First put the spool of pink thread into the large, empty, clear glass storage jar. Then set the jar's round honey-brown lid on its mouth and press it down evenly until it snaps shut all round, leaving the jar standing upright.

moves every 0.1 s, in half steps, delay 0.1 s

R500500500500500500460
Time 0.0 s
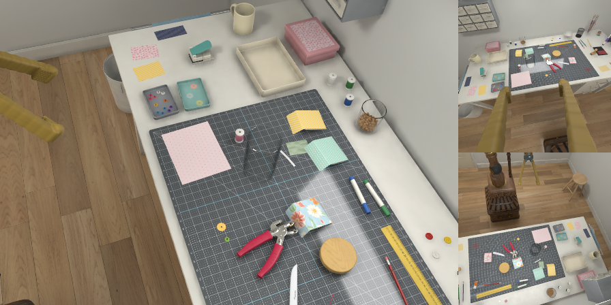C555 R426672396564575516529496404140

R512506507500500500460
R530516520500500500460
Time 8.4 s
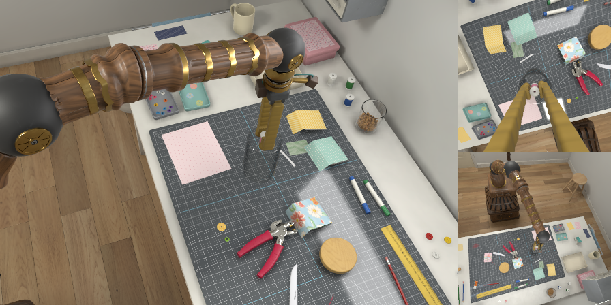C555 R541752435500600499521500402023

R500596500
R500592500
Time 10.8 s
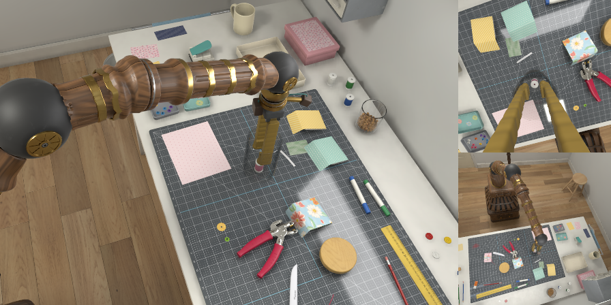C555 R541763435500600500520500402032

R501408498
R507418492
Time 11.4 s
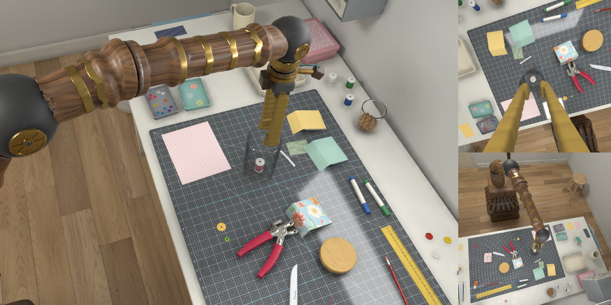C555 R542739433500600500520500402032

hold
R523502470501504491540
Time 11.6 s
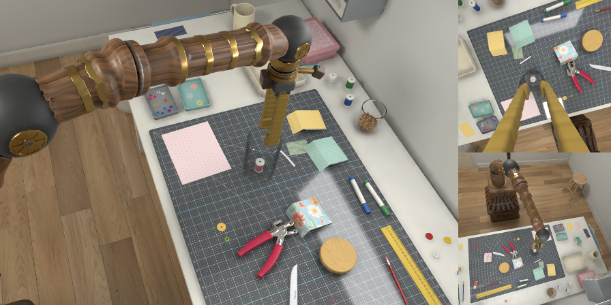C555 R542739433500600500520500402032

R546502439501506482540
R559500419502508478540
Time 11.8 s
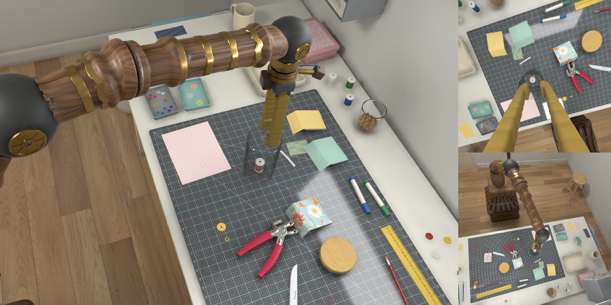C555 R543739433501600500520500402032

R564502415501510475540
R567502409500510472540
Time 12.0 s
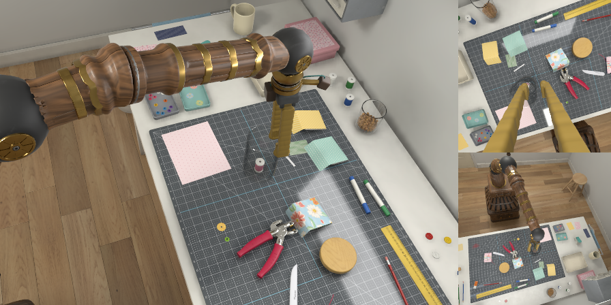C555 R550740423510600501516499401039

R566504411500510472540
R567512409500510472540
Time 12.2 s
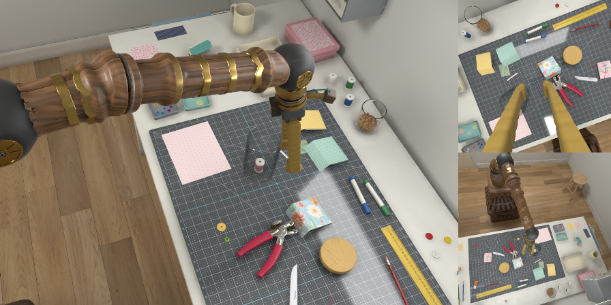C555 R558740413519598501512498401056

R566520414500510472540
R564530415500510472540
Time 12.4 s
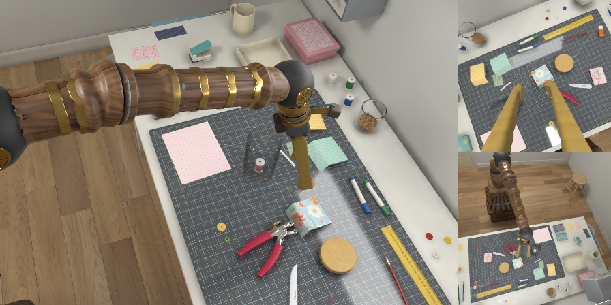C555 R565742403528596500508498400074

R561538418500510472537
R559548419500510472500
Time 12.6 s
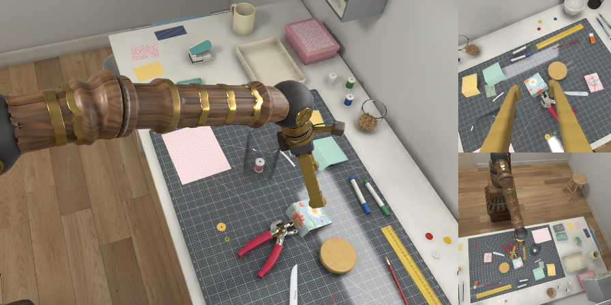C555 R570744396535594500505498400087

R557556422499510471500
R555564425499510471500
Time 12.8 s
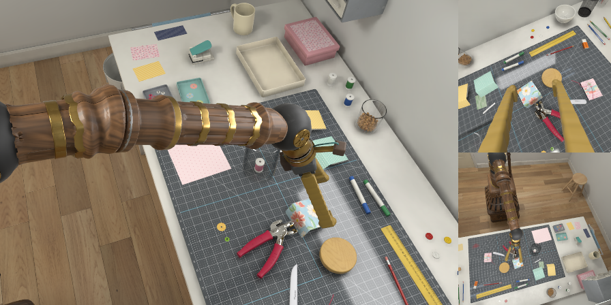C555 R577748387544590499501498400105

R549568434500510472500
R542562446500510477500
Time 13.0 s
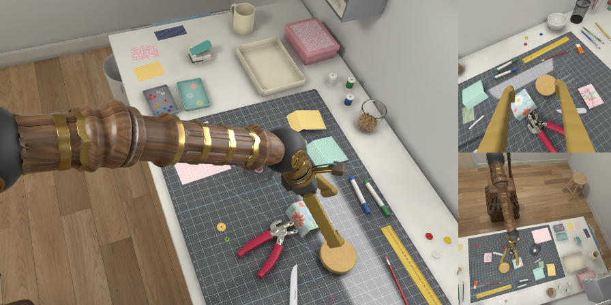C555 R584757377554584497497498400120

R533552457500508481500
R523540470499506486500
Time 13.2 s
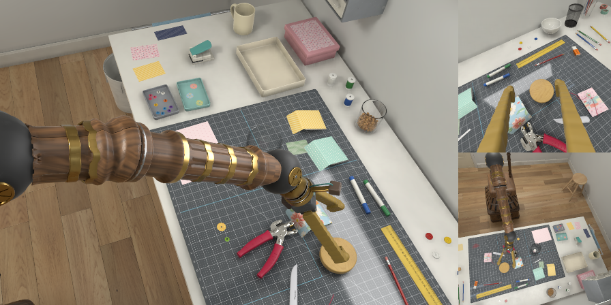C555 R589764371561579495493499400120

R516526482500504488500
R508512491
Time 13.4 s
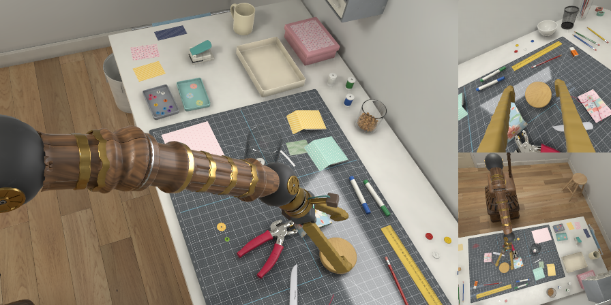C555 R592768367565576494491500400120

hold
hold
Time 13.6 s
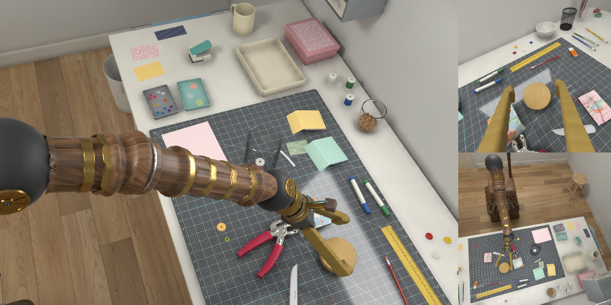C555 R593770366566574494490500400120

hold
R502518497
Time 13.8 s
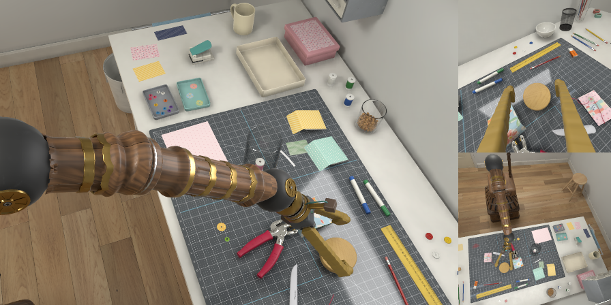C555 R593770366567574493490500401120

R505540496
R504554498
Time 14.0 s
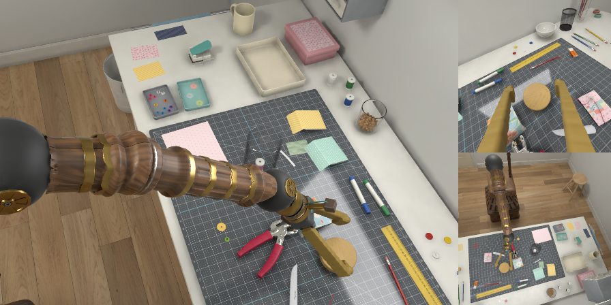C555 R593770366567574493490500401120

R503550499
R503542499
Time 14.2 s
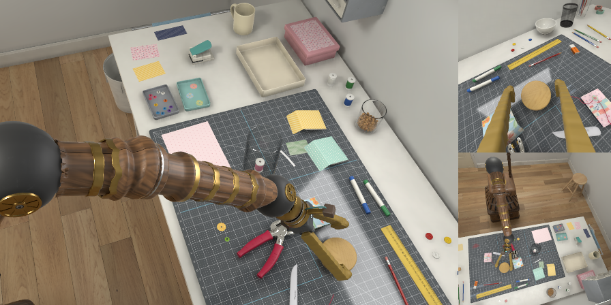C555 R594777366567574493490500401120

R501530498
R500514500
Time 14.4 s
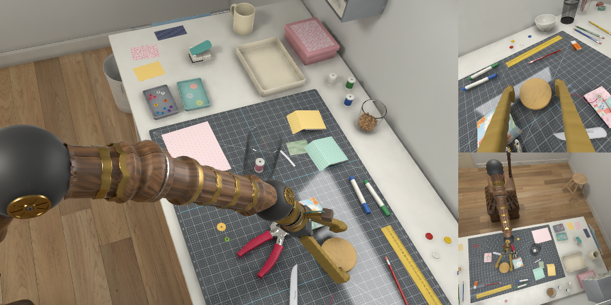C555 R594782365567574493490500401120

hold
hold
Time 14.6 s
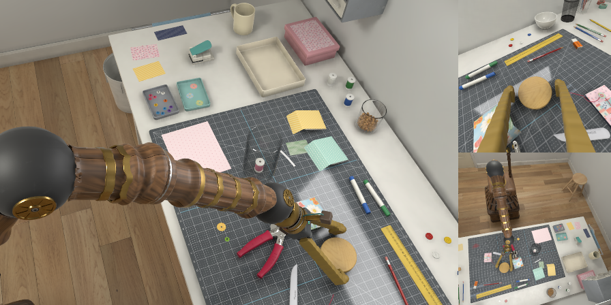C555 R594784365567574493490500401120

hold
R498498499500500500465
hold
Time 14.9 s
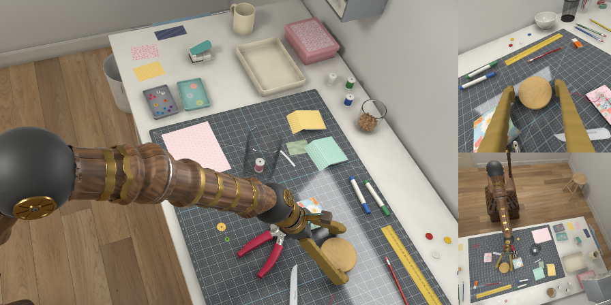C555 R594784365567574493490500401120

R500500500
hold
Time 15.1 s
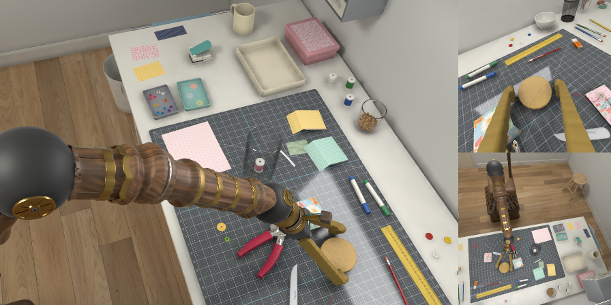C555 R594784365567574493490500401120

hold
R500498500
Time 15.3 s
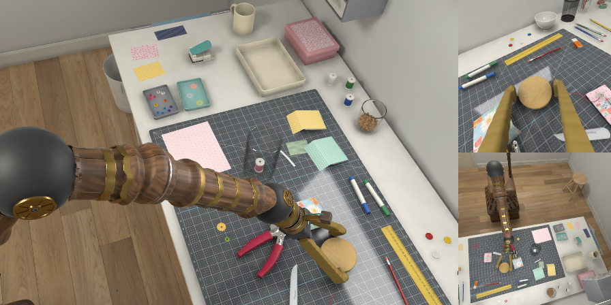C555 R594784365567574493490500401107

hold
hold
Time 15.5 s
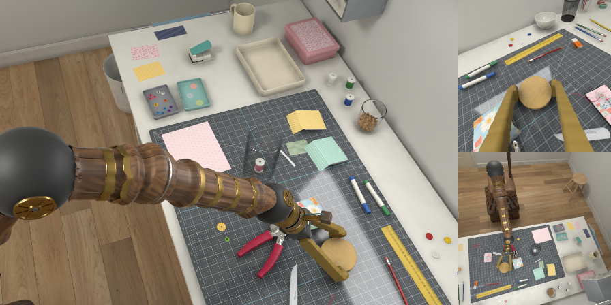C555 R594784365567574493490500401099

hold
hold
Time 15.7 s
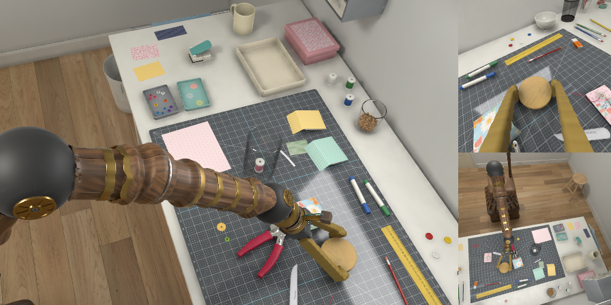C555 R594784365567574493490500401098

R500490500
R500474500500498500500
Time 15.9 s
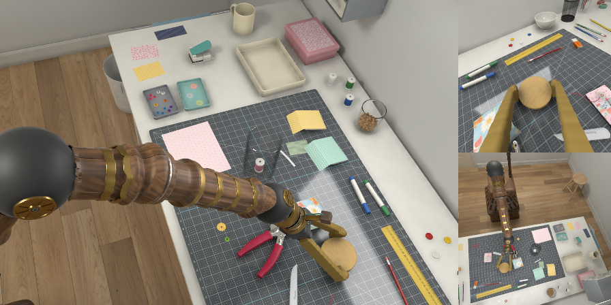C555 R594784365567574493490500401098

R497450505500496500500
R491430511500494500500
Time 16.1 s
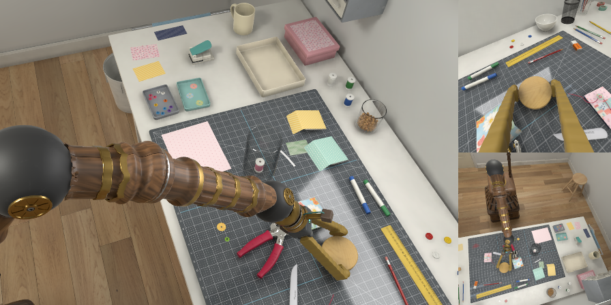C555 R594780366567574494491500400098

R483418520500492500500
R476412532500492500500
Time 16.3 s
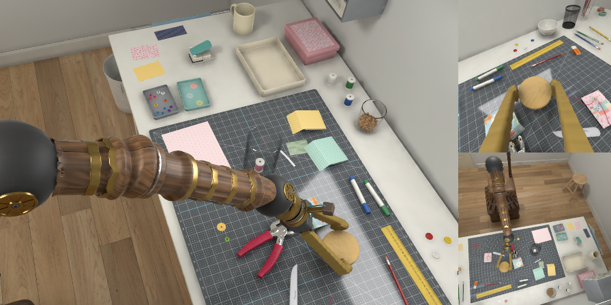C555 R593772367567574495493500400098

R471412541499492502500
R469412544499492502500
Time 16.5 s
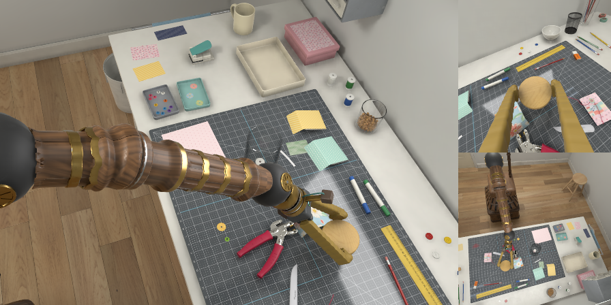C555 R590762371568574497496500400098

R467416548502492501500
R462422552502492501500
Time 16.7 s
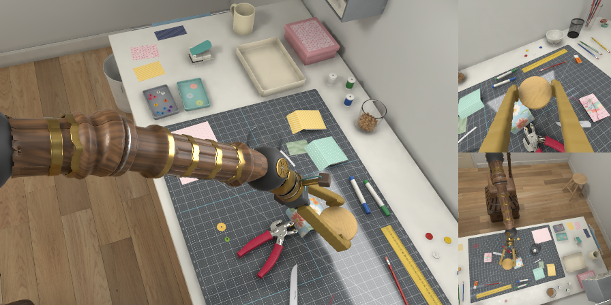C555 R587755375567574499499499400098

R455432562500492500500
R449444569500492500500
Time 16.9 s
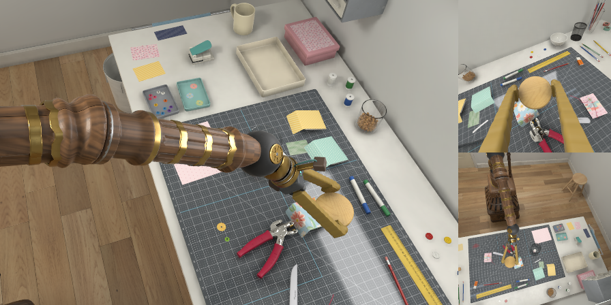C555 R583747380567574501501500400098

R446458573500492500500
R443472578502492501500
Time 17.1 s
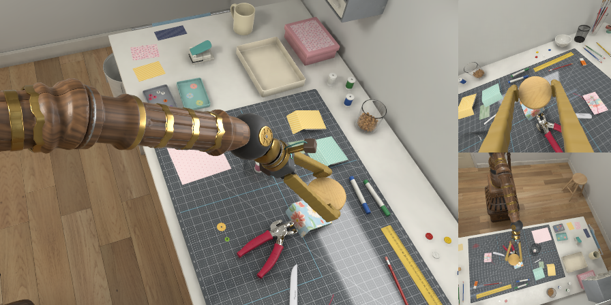C555 R576739390568574503505500400098

R441484581501492503500
R440496583501492503500
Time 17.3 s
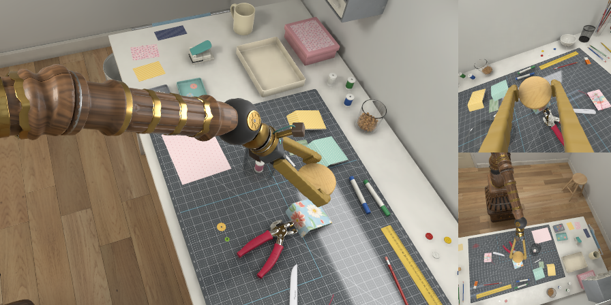C555 R570737398567574505508500400098

R440504583502492501500
R440504580500492500500
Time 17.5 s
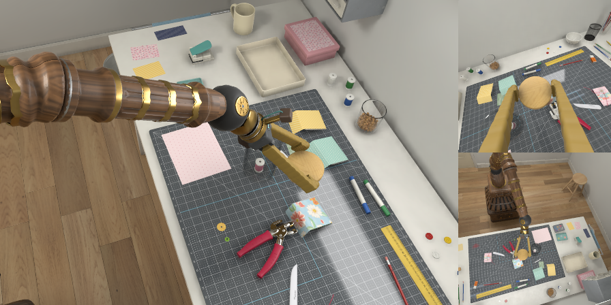C555 R564737407567574507510500401097

R439504582500490500500
R439504585502490501500
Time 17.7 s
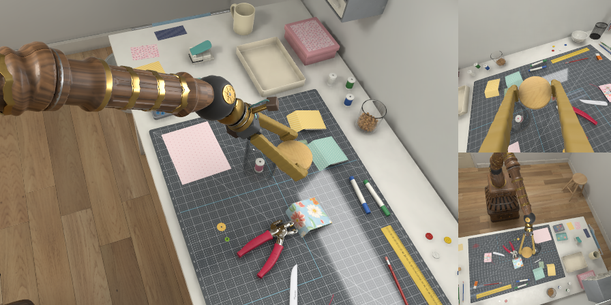C555 R557737416567574508513499401098

R444506576502492501500
R452504564502494501500
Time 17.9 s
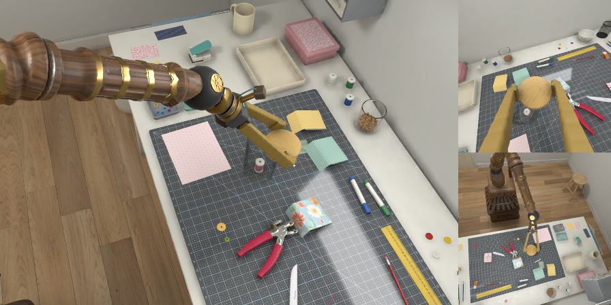C555 R552738423567574510516500401098

R463504550502494501500
R475502534
